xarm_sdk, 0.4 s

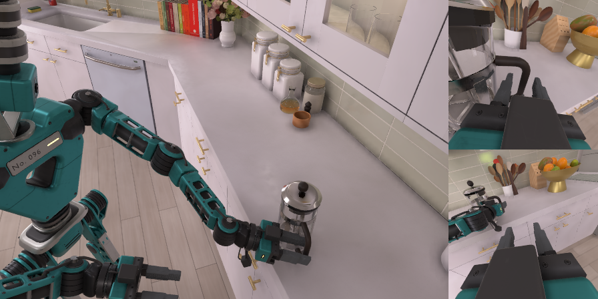R 565 -96 159, 88 43 -21, 44 -90 -1, 43. L 790 159 98, 93 29 -21, 30 -95 0, 43. Camera 819 -361 814, -35 70 -62, 90 44 0
right.set_servo_cartesian([565.2, -96.3, 159.3, -177.2, -78.1, 23.2])
right.set_gripper_position(391)
left.set_servo_cartesian([789.8, 159.1, 97.6, 179.4, -78.0, 17.9])
left.set_gripper_position(392)

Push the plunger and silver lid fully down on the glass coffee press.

right.set_servo_cartesian([565.2, -96.2, 159.2, -177.3, -78.1, 23.2])
left.set_servo_cartesian([733.0, 142.5, 118.2, 179.9, -78.0, 17.5])
